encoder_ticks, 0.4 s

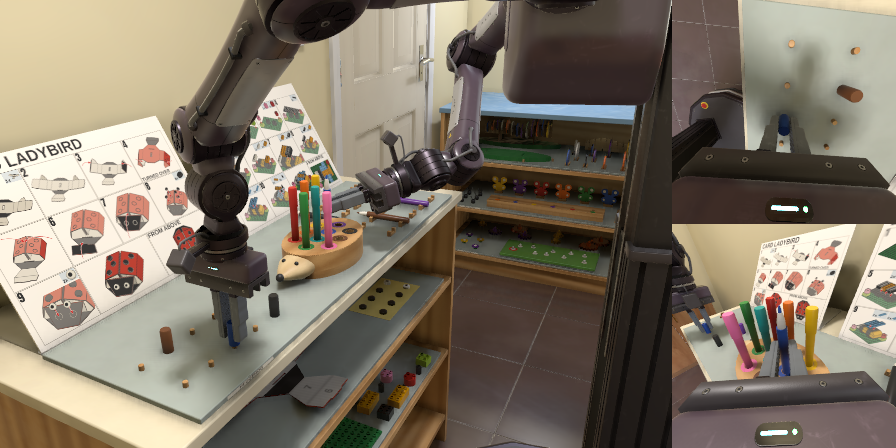R joints 45 45 -120 107 58 -17 -133, 439 -44 108, 81 54 -23, 55 -83 0, 13. L joints 88 48 -125 88 -54 0 29, 474 302 38, 0 0 -100, 98 -20 0, 15. Torso joints 809. Base. Camera 108 920 468, 29 -88 -36, -95 -30 -3
2566,2562,682,3264,2705,1852,536,13,3054,2593,627,3052,1435,2047,2382,15,809,0,0,2048

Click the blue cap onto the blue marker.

2543,2539,686,3214,2712,1867,551,26,3116,2627,652,3114,1363,2054,2401,0,809,0,0,2048
